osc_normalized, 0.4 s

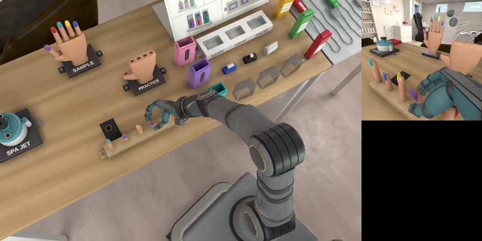R 485 20 69, 1 64 -77, 100 -8 -5, 29, tips 12 19 105, 17 60 105, 3 60 105. Base. Camera 177 239 1061, 24 -27 -93, -69 -73 3

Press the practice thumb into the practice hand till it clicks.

[0.000, 0.000, 0.000, 0.000, 0.000, 0.000, 0.98, 0.001, 0.027, 0.000, 0.000, -0.029, 0.000, 0.000, -0.028, 0.000, 0.000, 0.000, 0.000]
